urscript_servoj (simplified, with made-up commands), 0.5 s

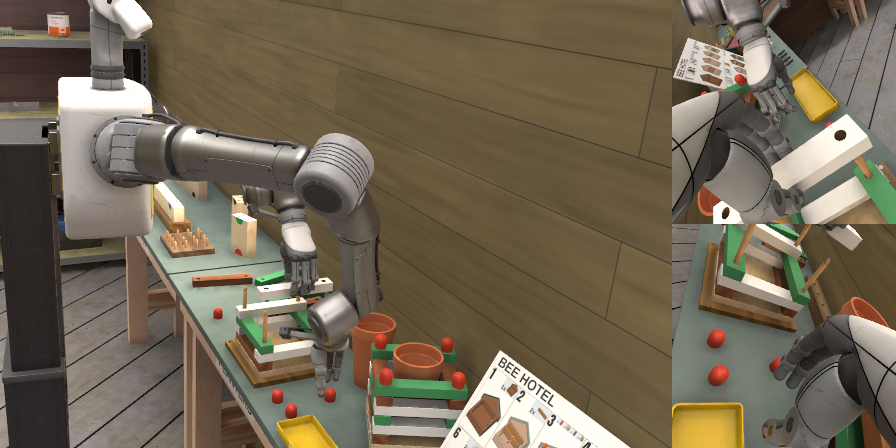R joints 82 67 -130 106 -149 -6 -138, 444 -296 113, 0 0 -100, 42 91 0, 41, tips 14 22 134, 25 79 135, 7 79 135, -11 80 132. L joints 55 36 -74 125 53 -58 14, 448 -60 226, 0 1 -100, -9 100 1, 27, tips 15 -28 134, 25 -71 136, 7 -72 135, -12 -71 132. Torso joints 893. Camera -37 -1546 926, 34 88 -33, 94 -34 7
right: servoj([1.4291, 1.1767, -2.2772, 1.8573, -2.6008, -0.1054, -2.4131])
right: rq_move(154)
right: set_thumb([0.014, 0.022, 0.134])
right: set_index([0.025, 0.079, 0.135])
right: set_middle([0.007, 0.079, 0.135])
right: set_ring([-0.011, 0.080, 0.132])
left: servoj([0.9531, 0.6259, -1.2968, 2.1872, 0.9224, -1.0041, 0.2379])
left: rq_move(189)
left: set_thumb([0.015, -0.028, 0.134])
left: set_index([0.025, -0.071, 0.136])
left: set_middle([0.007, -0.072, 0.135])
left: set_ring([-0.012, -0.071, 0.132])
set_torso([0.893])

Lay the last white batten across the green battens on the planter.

right: servoj([1.4286, 1.1768, -2.2769, 1.8567, -2.6010, -0.1065, -2.4130])
right: set_middle([0.007, 0.080, 0.135])
left: servoj([0.9210, 0.5980, -1.3191, 2.1525, 0.8758, -0.9857, 0.2287])
left: rq_move(225)
left: set_thumb([0.015, -0.049, 0.128])
left: set_index([0.024, -0.059, 0.132])
left: set_middle([0.006, -0.066, 0.134])
left: set_ring([-0.012, -0.068, 0.131])
